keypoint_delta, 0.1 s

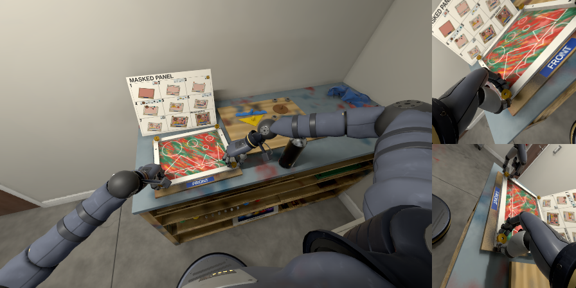R 80 578 386, 1 100 0, -100 1 0, 20, tips 15 29 124, 24 64 125, 6 65 125, -10 40 66, -21 39 59. L -226 579 295, 0 100 -1, 0 -1 -100, 21, tips 15 -29 124, 24 -65 125, 6 -65 125, -10 -40 66, -21 -39 60. Base. Head -17 49. Camera 1498, 0 75 66, 100 0 0

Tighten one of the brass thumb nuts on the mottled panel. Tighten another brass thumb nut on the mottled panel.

R500500500481500496518499504t502523492i498490497m499490496r500500497l500500498 L500500500495501518504500483t502483494i498507497m500509497r500500497l500500498 B500500500 E499500
